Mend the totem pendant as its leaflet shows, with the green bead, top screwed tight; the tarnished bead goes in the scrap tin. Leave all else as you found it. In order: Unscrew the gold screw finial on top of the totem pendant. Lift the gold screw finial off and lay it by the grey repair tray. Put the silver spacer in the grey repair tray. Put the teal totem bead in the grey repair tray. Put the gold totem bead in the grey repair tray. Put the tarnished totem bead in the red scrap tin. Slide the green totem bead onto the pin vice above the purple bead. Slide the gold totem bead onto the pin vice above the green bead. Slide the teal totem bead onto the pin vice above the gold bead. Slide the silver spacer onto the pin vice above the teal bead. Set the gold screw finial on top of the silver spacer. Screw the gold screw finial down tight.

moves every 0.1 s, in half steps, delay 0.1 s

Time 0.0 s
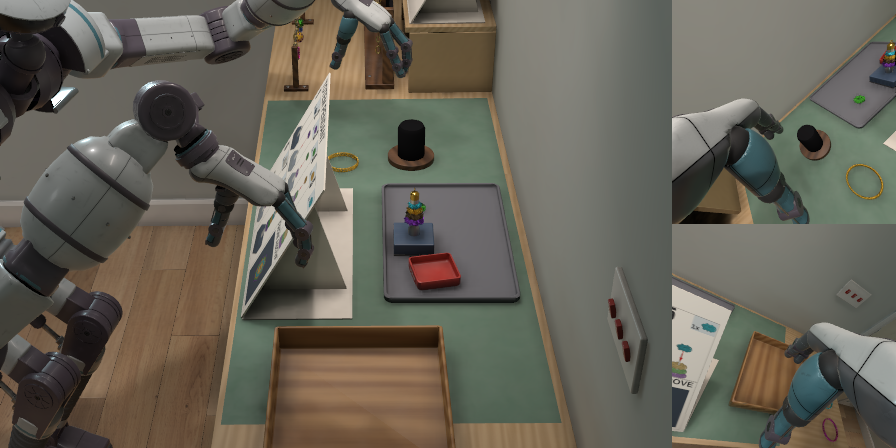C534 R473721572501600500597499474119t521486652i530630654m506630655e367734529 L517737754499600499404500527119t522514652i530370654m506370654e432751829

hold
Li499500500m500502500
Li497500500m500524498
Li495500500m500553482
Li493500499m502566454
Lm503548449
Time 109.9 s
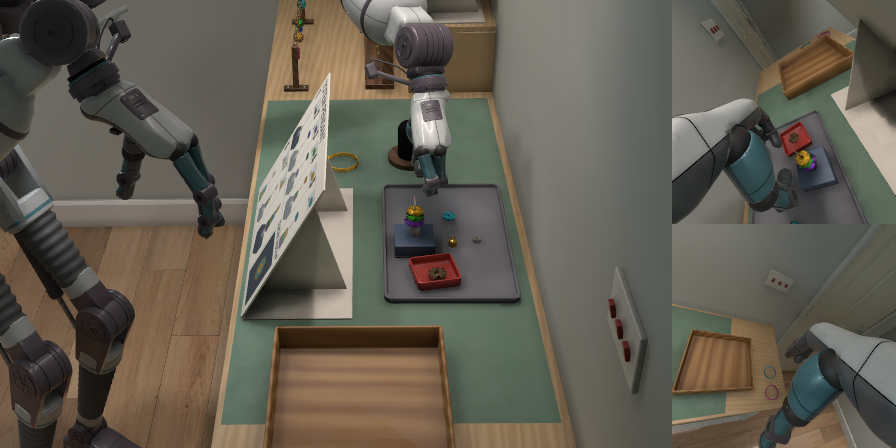C534 R449679535501600500585499448119t521486652i530630654m506630655e331686526 L544752661500600500483500599024t524472633i525411635m509446593e487678784

L563558571e490528518
L555572562
L541582549
L529578534
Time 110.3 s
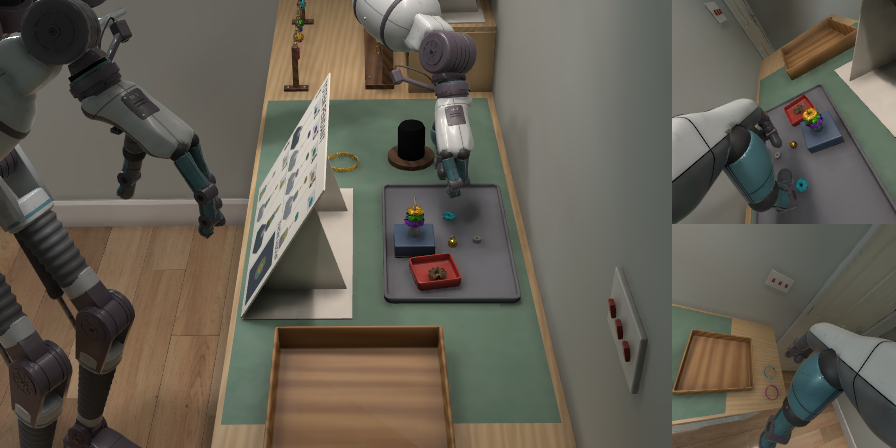C534 R449679535501600500585499448119t521486652i530630654m506630655e330685526 L555766674500600500483500599024t524472633i525411635m509446593e486685786

L514564517
L506542506e501512494
L501518502
L500504500
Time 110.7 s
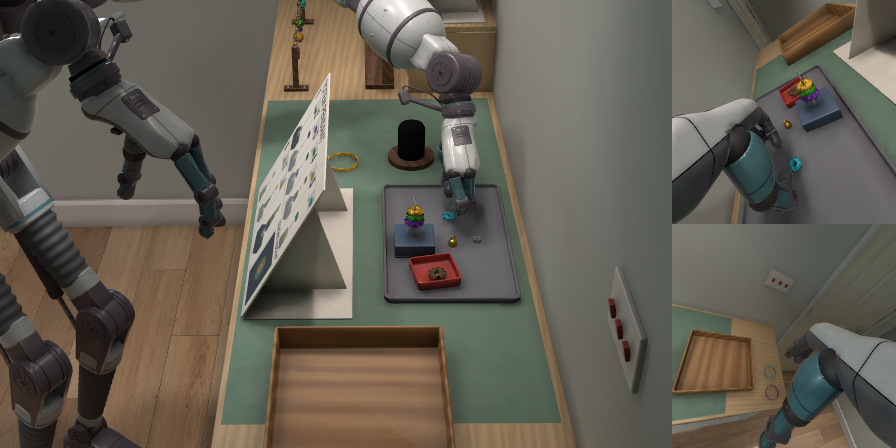C534 R449679535501600500585499448119t521486652i530630654m506630655e331686526 L557776677500600500483500599024t524472633i525411635m509446593e486689785

hold
hold
L494516499t500498500i500503500
L492530498t500495500i501505500
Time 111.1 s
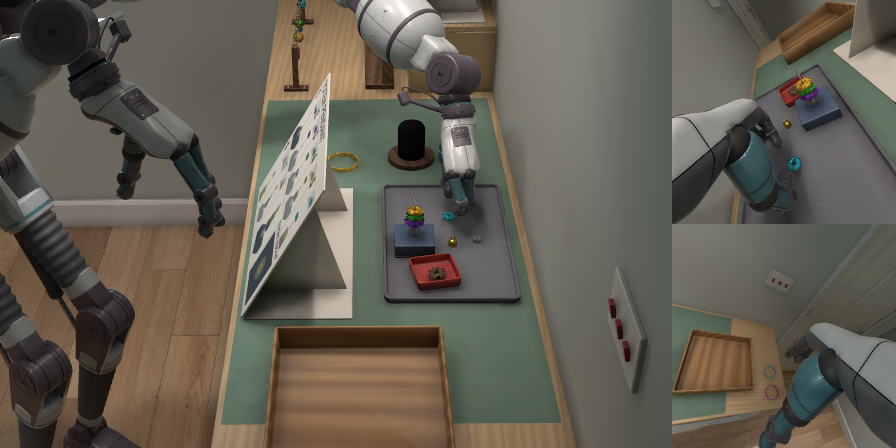C534 R449678535501600500585499448119t521486652i530630654m506630655e331686526 L557776677500600500483500598023t524472633i525412635m509446593e486689785

L492534498
L496526498i501505500
L497516499t500498500i500505500
L498510501i500505500
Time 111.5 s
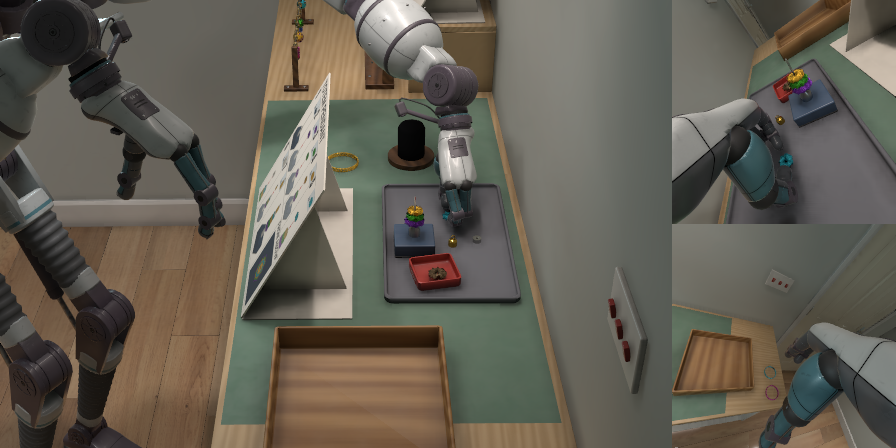C534 R449679535501600500585499448119t521486652i530630654m506630655e331686526 L555782676500600500483500599015t524467633i526419635m509446593e486691785

L500504500t500498500i500505500
Lt500497500i501505500
Lt500496500i501505500
Lt500496500i501505500
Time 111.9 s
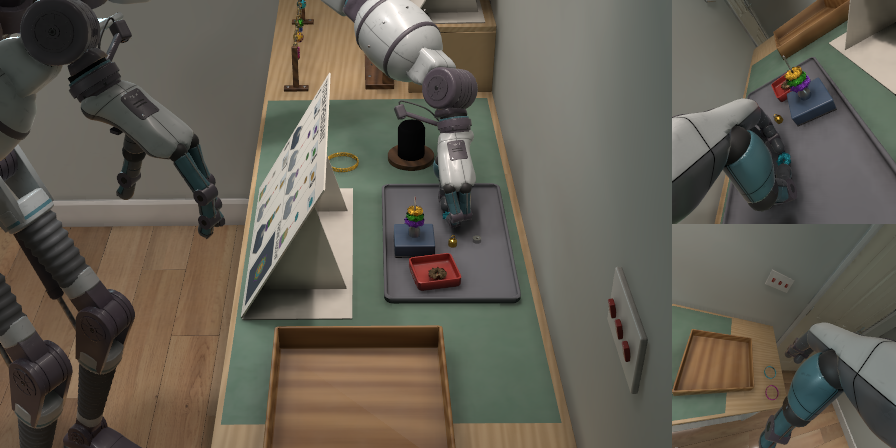C534 R449678535501600500585499448119t521486652i530630654m506630655e331686526 L555783676500600500483500599010t524465633i527424635m509446593e486692784

Lt500501500i500501500
Lt500498499i500502499m500500498
Li500502498m500501496
Lt500496499i500503499
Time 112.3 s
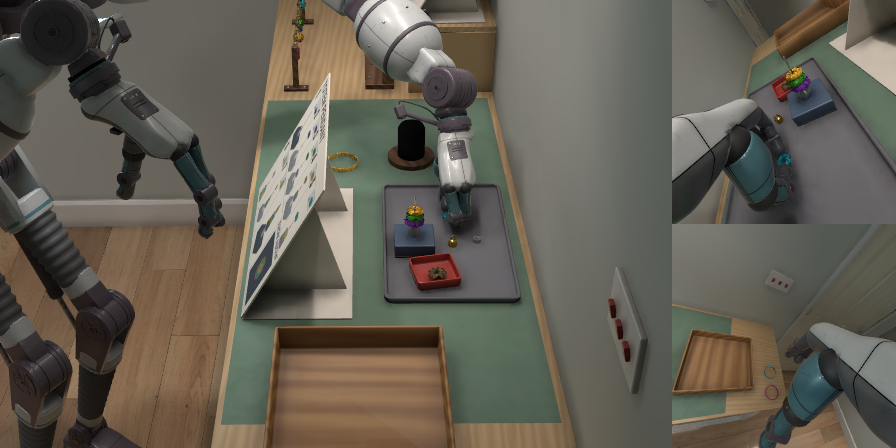C534 R449679535501600500585499448119t521486652i530630654m506630655e331686526 L555783676500600500483500599009t524464633i527425635m509446591e486692785

L500498500t501495498i501504498m500500496
L500484500t501495498i501505498m500500496
L500466500t501494498i501506498m500500496
L497438495t500493498m500500496e499468510
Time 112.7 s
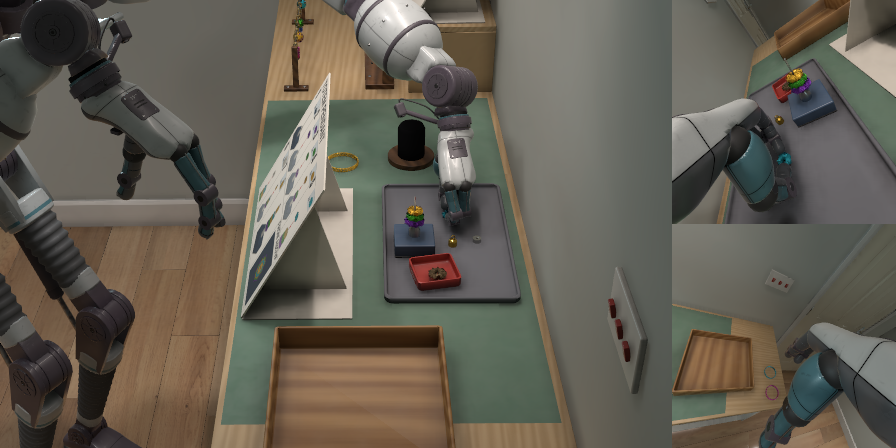C534 R449679535501600500585499448119t521486652i530630654m506630655e331686526 L555781676500600500483500599008t524464633i527425635m509446587e486691785

L490418488i501507497m500500496e499460510
L481406474e500458507
L472410464t501492497m500500497e503462501
L461418451e506464494
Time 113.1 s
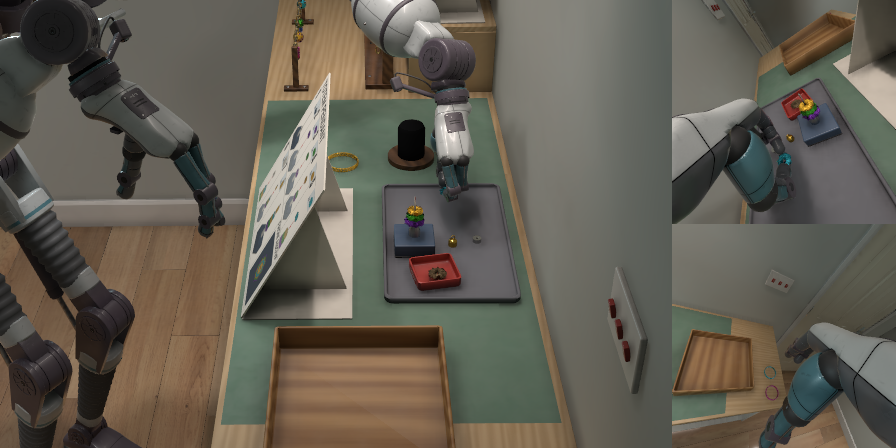C534 R449678535501600500585499448119t521486652i530630654m506630655e330685526 L553764673501600500483500599008t524464634i527425636m509446582e485684787

L455426441m500499498e507468488
L448444431e509474480
L445464430m500498498e512480471
L452494441
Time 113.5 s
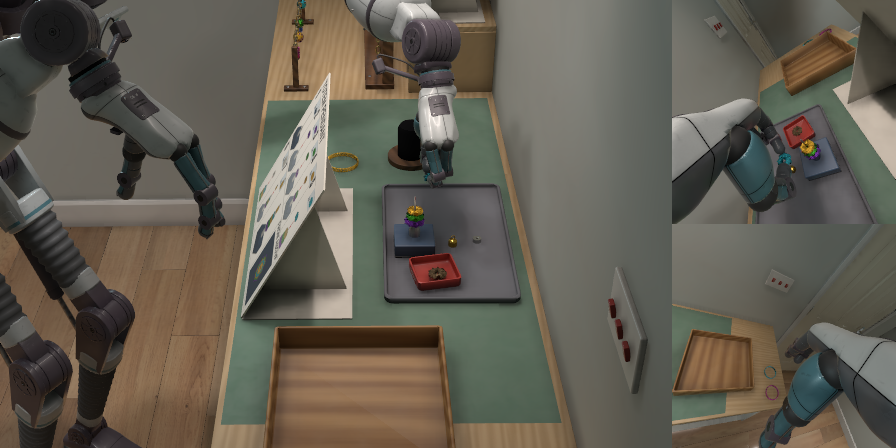C534 R449678535501600500585499448119t521486652i530630654m506630655e331686526 L543751660501600500483500598008t524464634i527425636m509445580e487678785

L468518459
L484526479
L496516493
L500508500
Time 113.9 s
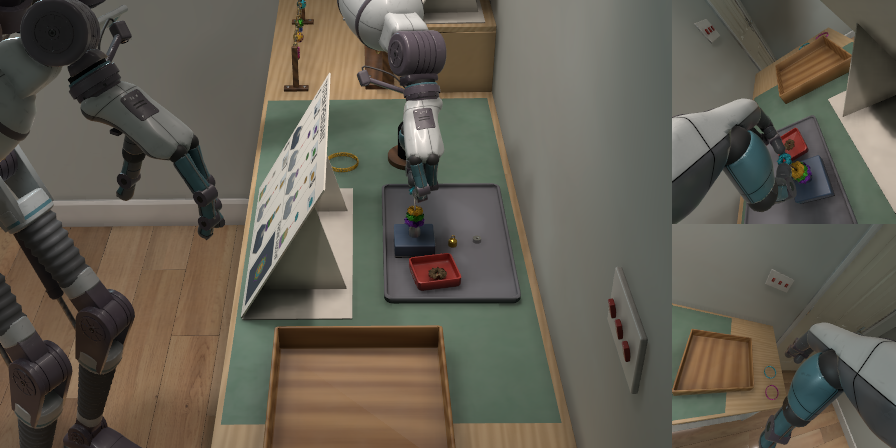C534 R449679535501600500585499448119t521486652i530630654m506630655e330685526 L538753653500600500483500599009t524464634i527425636m509444579e489678780

hold
L500500500
hold
hold
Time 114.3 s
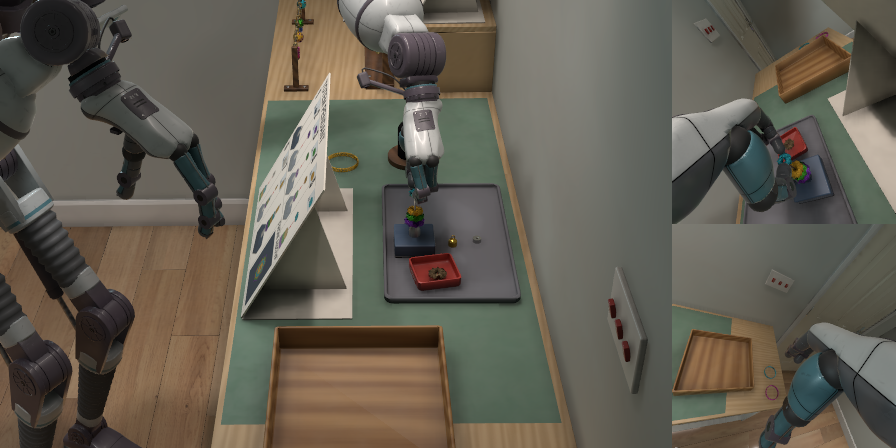C534 R449679535501600500585499448119t521486652i530630654m506630655e330685526 L537754653500600500483500599009t524464634i527425636m509444579e489678780

L501500502
L500502504
L499506503
L500510500
L500512500
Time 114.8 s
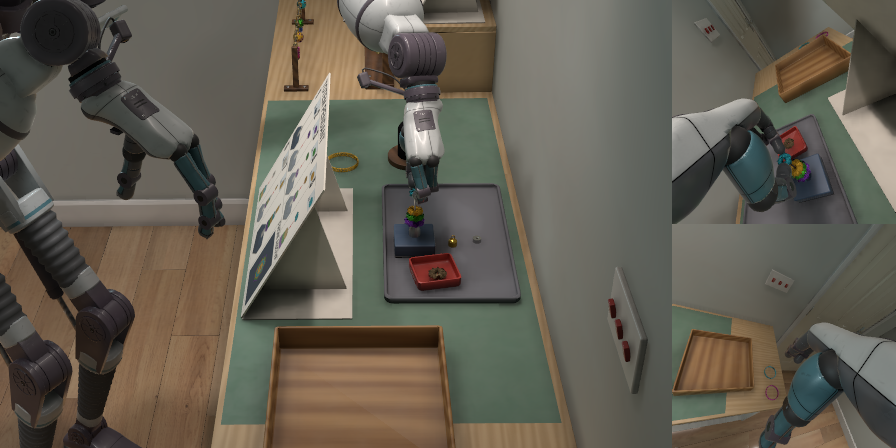C534 R449678535501600500585499448119t521486652i530630654m506630655e330685526 L537755653500600500483500599009t524464634i527425636m509444579e489678780

L500512500
L500512500
L500512500
L500512500
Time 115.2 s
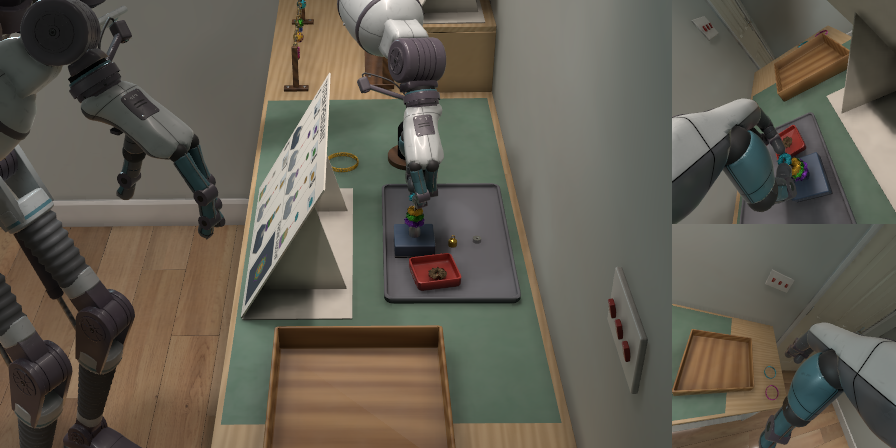C534 R449679535501600500585499448119t521486652i530630654m506630655e330685526 L537757653500600500483500599009t524464634i527425636m509444579e489679780

L500512500
L500512500
L500512500
L500512500e502498496
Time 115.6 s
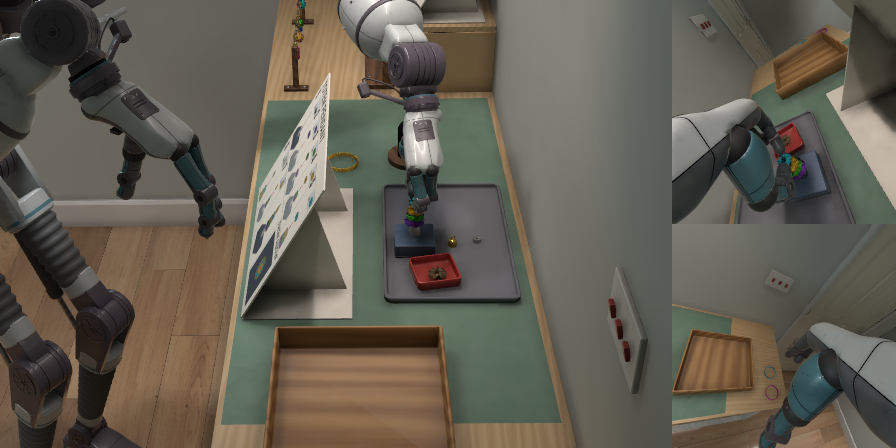C534 R449679535501600500585499448119t521486652i530630654m506630655e330685526 L537759653500600500483500599009t524464634i527425636m509444579e489680780

L500510500
hold
hold
L500502500
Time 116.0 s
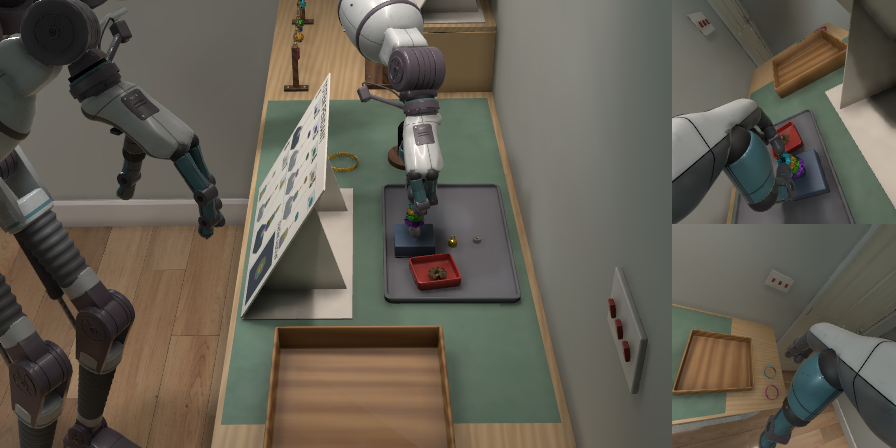C534 R449678535501600500585499448119t521486652i530630654m506630655e331686526 L537761653500600500483500599009t524464634i527425636m509444579e489680779

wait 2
Lt500493497i501506497
Lt500497499i500503499
Lt500501500i500499500
hold
Lt500501500
Lt500502500i500498500
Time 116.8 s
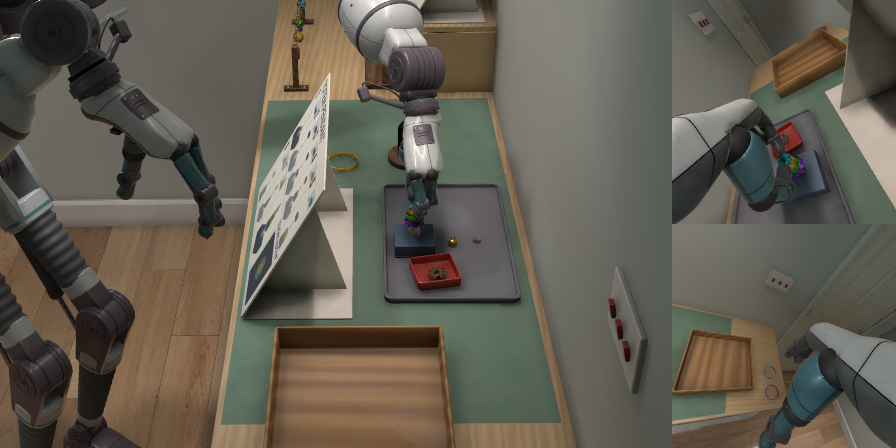C534 R449679535501600500585499448119t521486652i530630654m506630655e331686526 L537761653500600500483500599011t524465634i527424636m509444579e489680779

Lt500503500i499497500
Lt500506500i499493500m500501502
Lt500503500m500501507
Lt500500499
Lt500497500m500500507
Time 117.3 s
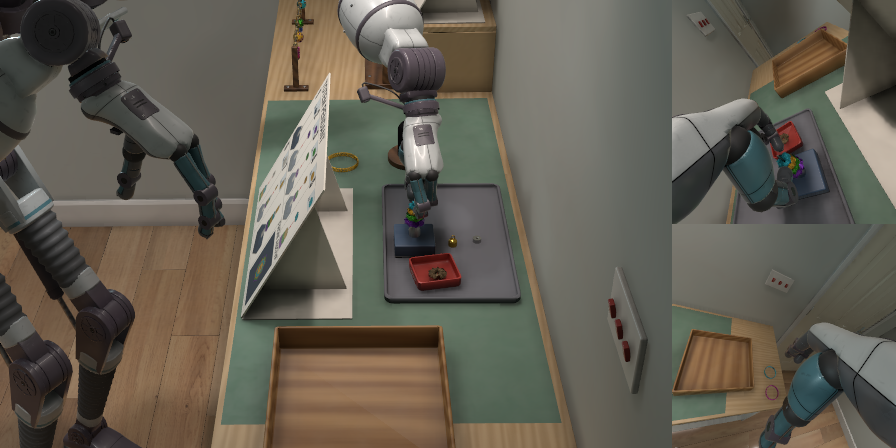C534 R449678535501600500585499448119t521486652i530630654m506630655e331686526 L537761653500600500483500599018t524470634i526418636m509445581e489680779

Lm500500507
Lm500501506
Lm500501505
hold
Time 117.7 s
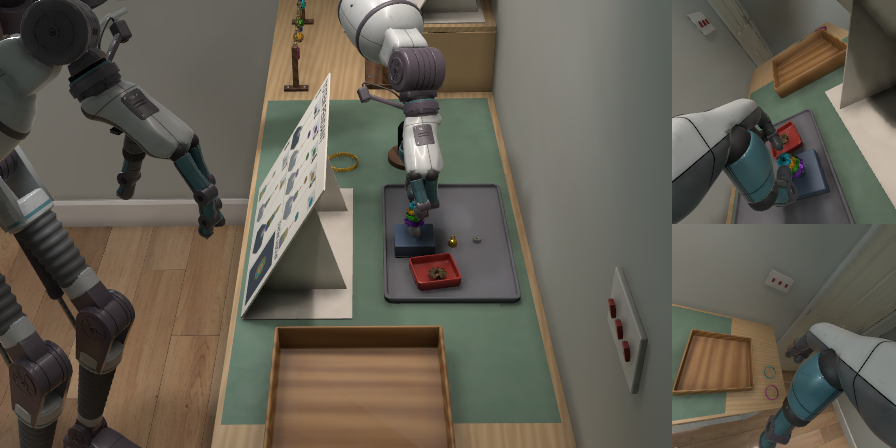C534 R449678535501600500585499448119t521486652i530630654m506630655e331686526 L537761653500600500483500599016t524467634i526417636m509445591e489680779

Li500499500
L500480500
L503456501
L518444502
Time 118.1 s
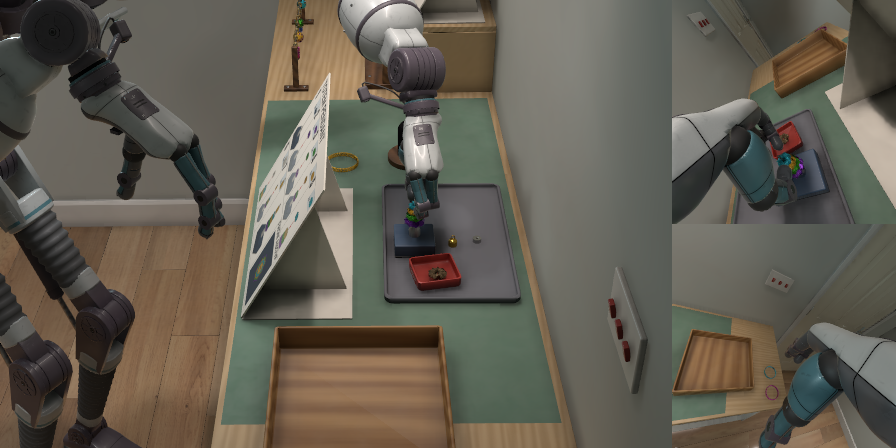C534 R449679535501600500585499448119t521486652i530630654m506630655e331686526 L538759653500600500483500599015t524467634i526416636m509446593e489679780

L539458506
L569486508e508500478
L591516508e514512460
L599548510e515528452
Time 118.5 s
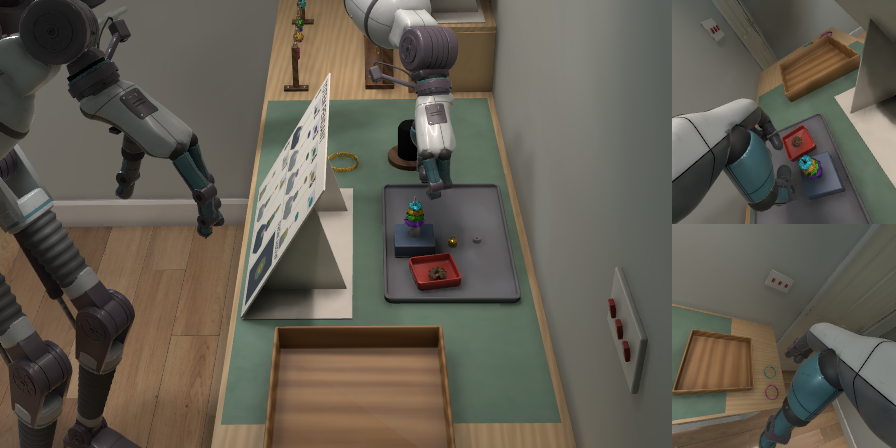C534 R449678535501600500585499448119t521486652i530630654m506630655e331686526 L547752654500600500483500599015t524467634i526416636m509446593e490679776

L595566510e514540448
L578576509e512546449
L558582505e508548454
L535574503e504542466
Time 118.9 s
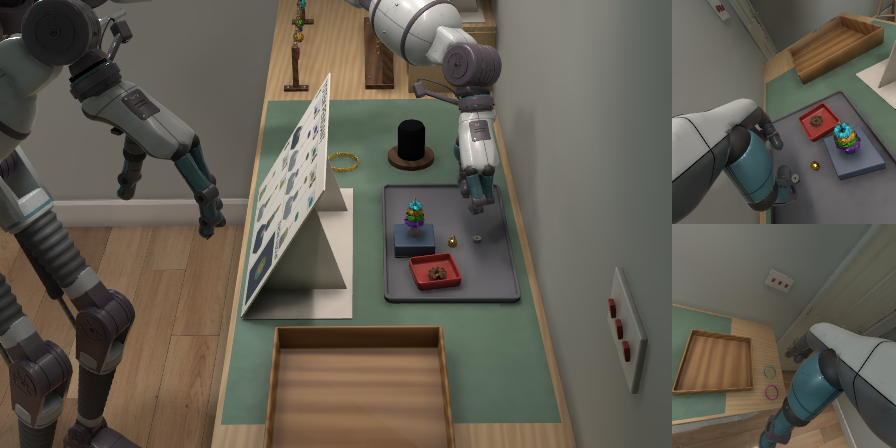C534 R449679535501600500585499448119t521486652i530630654m506630655e331686526 L564763656499600500483500599015t524467634i526416636m509446593e492686768

L518558502e501530480
L506534501
hold
hold
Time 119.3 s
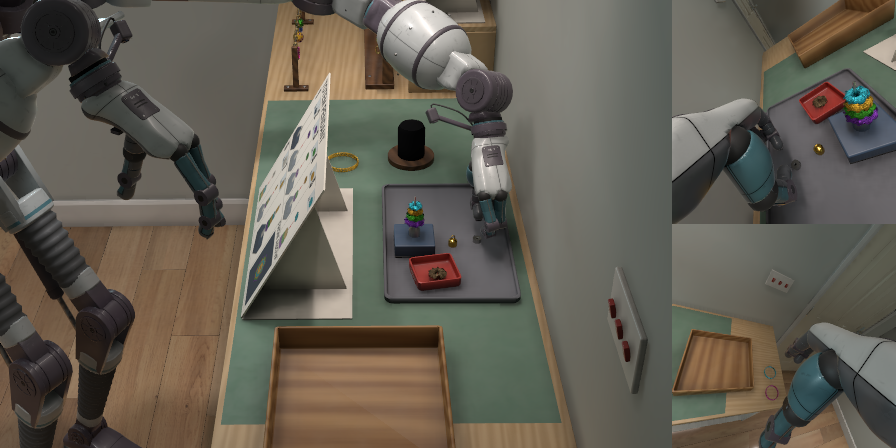C534 R449679535501600500585499448119t521486652i530630654m506630655e331686526 L569776657500600500483500599015t524467634i526416636m509446593e493693762

L500500500
Li500501500
L497512499t500496500i501505500
L493524497t500495500
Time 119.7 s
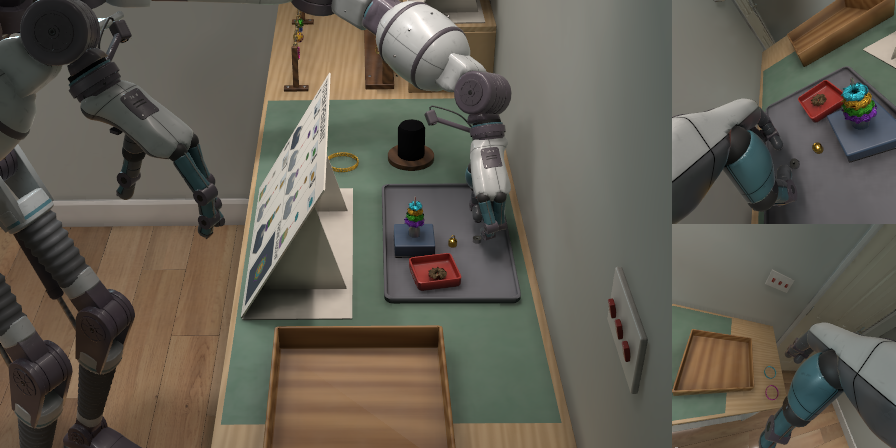C534 R449679535501600500585499448119t521486652i530630654m506630655e331685526 L569776657500600500483500599015t524467634i526417636m509446593e493693763

L491530497i501506500
L493526497i500505500
L497518499i500505500
L500512500t500499500i501505500
